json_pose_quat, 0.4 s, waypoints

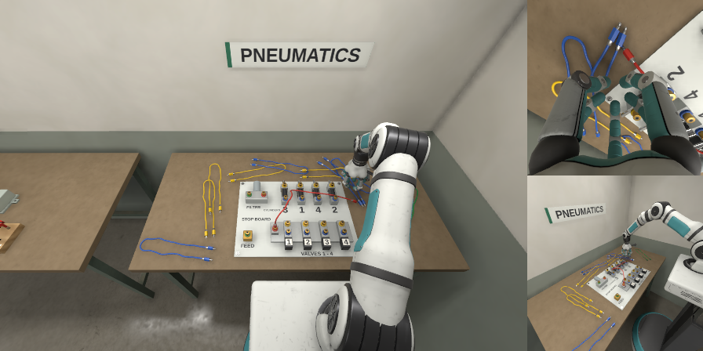R 668 -245 93, -2 -12 -99, 17 98 -12, 32, tips 0 -24 147, 23 -8 146, 14 20 146, -14 20 146, -23 -8 146. Base. Camera 21 185 933, 64 0 -77, 0 -100 0
{"arm": {"position": [0.668, -0.245, 0.093], "rotation": [0.005, -0.085, -0.995, 0.060], "gripper": 0.032, "thumb": [0.000, -0.024, 0.147], "index": [0.023, -0.008, 0.146], "middle": [0.014, 0.020, 0.146], "ring": [-0.014, 0.020, 0.146], "little": [-0.023, -0.008, 0.146]}, "base": [0.000, 0.000, 0.000]}

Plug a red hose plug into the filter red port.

{"arm": {"position": [0.657, -0.246, 0.089], "rotation": [-0.003, -0.094, -0.995, 0.015], "gripper": 0.041, "thumb": [0.000, -0.030, 0.147], "index": [0.029, -0.009, 0.146], "middle": [0.018, 0.024, 0.146], "ring": [-0.017, 0.024, 0.146], "little": [-0.028, -0.009, 0.146]}}
